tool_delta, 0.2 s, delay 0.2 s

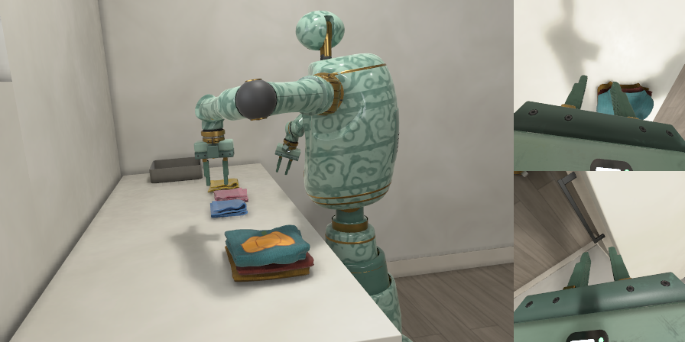R 90 449 2008, -32 94 14, -94 -33 7, 32. L -136 301 1263, 0 100 0, 100 0 -1, 41. Base. Camera 1282, -1 22 98, 100 6 0

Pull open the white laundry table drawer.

R513461533472494487500 L500500500 B500500500
